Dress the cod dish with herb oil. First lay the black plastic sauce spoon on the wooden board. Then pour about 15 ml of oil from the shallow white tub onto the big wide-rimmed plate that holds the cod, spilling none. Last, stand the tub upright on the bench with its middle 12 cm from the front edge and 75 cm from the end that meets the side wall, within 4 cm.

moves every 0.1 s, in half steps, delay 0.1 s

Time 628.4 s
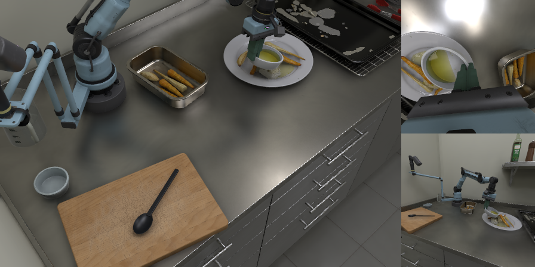C550 R539711501486599490420483442004

R509510474506500492500
R511514461510500487500
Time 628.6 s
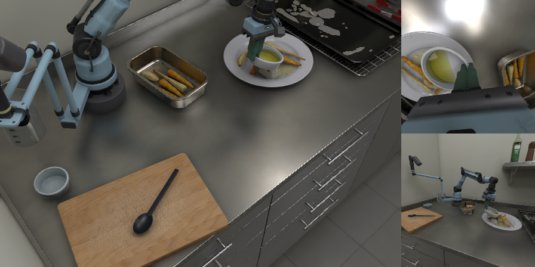C550 R539711500488599491420485442004

R512516453513500484500
R515518447513500481500
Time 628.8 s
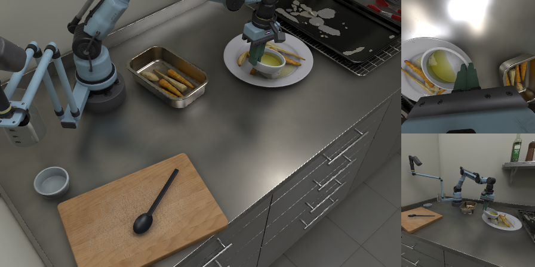C550 R541713495493600495419492442004

R517518449513500481500
R518516447513500484500
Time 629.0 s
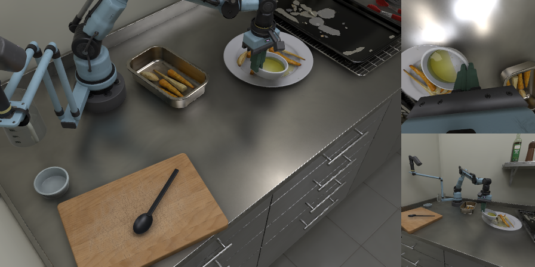C550 R542715490500600500419500441004

R518514445511500485500
R522514434
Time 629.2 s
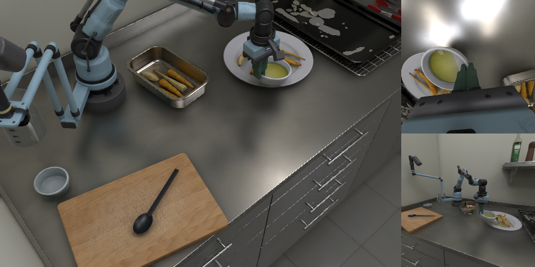C550 R544717484506600505419507442004

R526514420503500495500
R528512410
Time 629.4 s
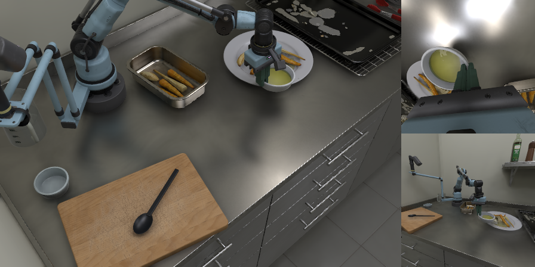C550 R546718477508599506419510442004

R530512406502500496500
R533514406
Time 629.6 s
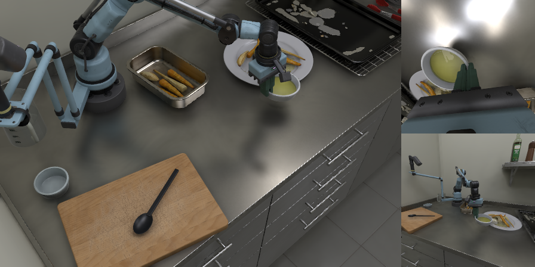C550 R549720467509599507420512442004

R531520410502500496500
R524532427
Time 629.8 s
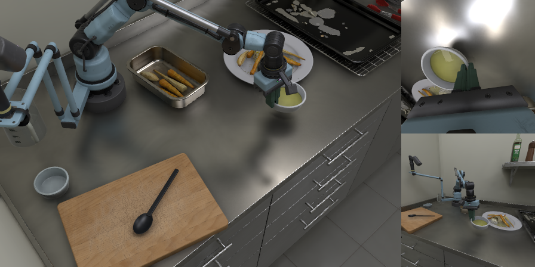C550 R553721457510599508420513442004

R517542449
R509544474
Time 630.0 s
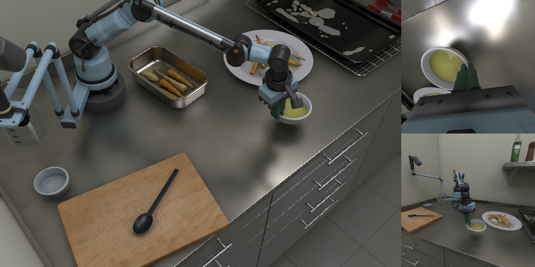C550 R555725450511599508420514442004

R504542489
R500532497
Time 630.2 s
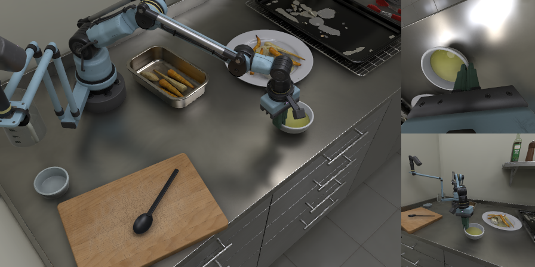C550 R556730448511599508420514442004

R502522499
R500510500
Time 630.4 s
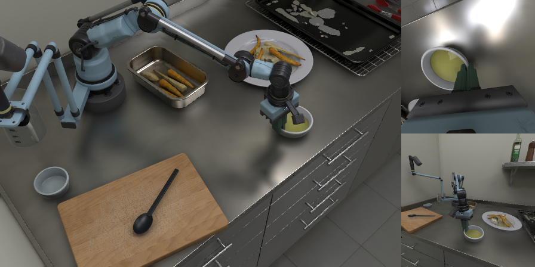C550 R556733448511599508420514442004

hold
hold
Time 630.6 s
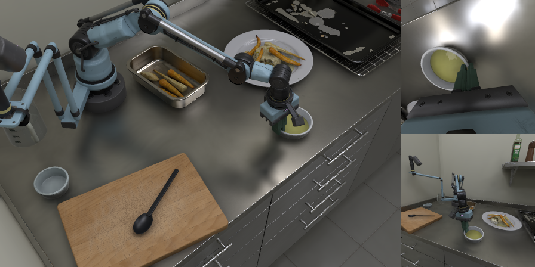C550 R556733448512599508420514442004

hold
hold
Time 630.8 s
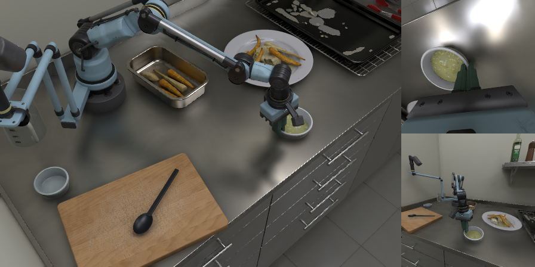C550 R556733448512599508420514442004

hold
hold
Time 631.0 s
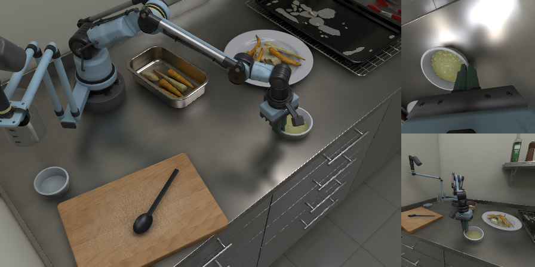C550 R556733448512599508420514442004

hold
hold
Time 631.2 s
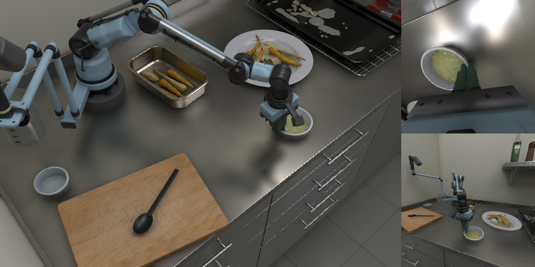C550 R556733448511599508420514442004

hold
hold
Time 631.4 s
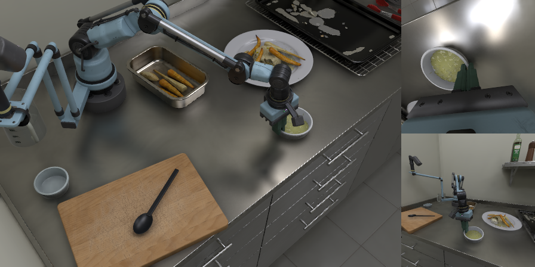C550 R556733448511599508420514442004

hold
R500502500500500500520
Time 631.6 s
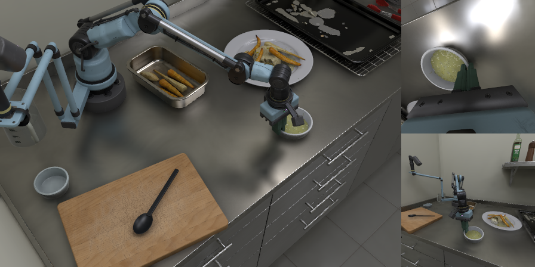C550 R556733448511599508420514442004

hold
hold
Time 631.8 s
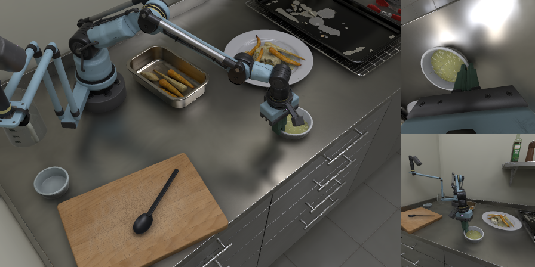C550 R556733448512599508420514442004

hold
hold
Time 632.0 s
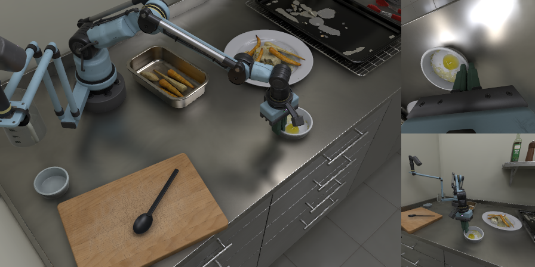C550 R556734448512599508420514442021

hold
hold
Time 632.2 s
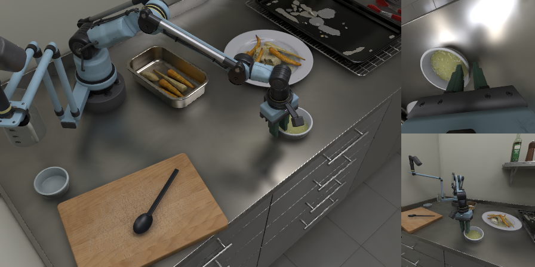C550 R556734448512599508420514442024

R499486498
R496470498
